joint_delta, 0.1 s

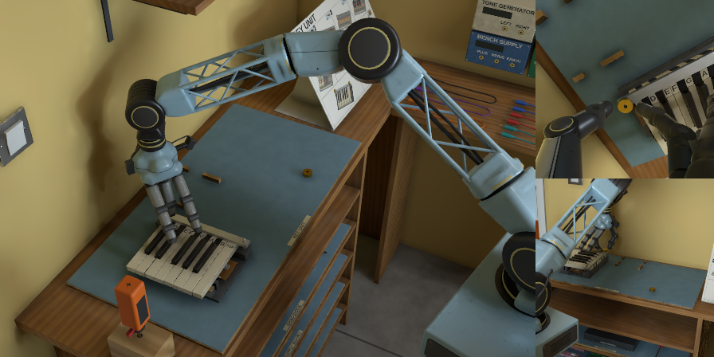R joints 4 56 48 70 -41 70 -119, 834 285 91, 0 0 -100, -95 30 0, 34, tips 0 -29 175, 30 123 158, 0 28 178, -30 124 158. Torso joints 445. Camera -124 1021 1223, 49 -57 -67, -76 -65 0

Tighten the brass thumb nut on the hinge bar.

R519521549501454517294501t500500500i500502499m500500500r500500500
